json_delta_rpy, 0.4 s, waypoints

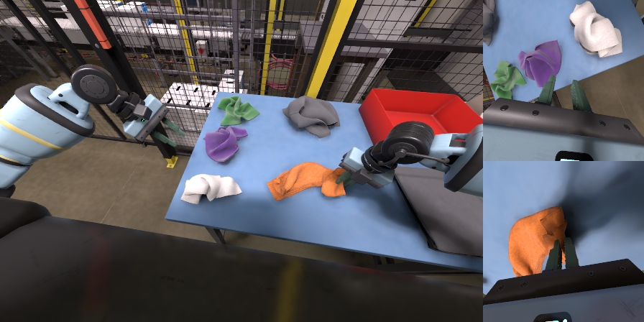R 475 -273 43, 7 13 -99, -46 -87 -14, 8. L 496 259 142, 16 -49 -86, -71 55 -44, 31. Base. Head 8 54. Camera 185 11 502, 57 9 -81, 15 -99 0

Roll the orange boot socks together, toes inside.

{"right": {"position": {"x": 5.6, "y": 10.4, "z": 10.3}, "rotation": {"roll": -11.6, "pitch": 6.1, "yaw": 2.6}}, "left": {"position": {"x": -0.3, "y": 0.1, "z": -0.3}}, "head": {"pan": -0.2, "tilt": 0.0}}
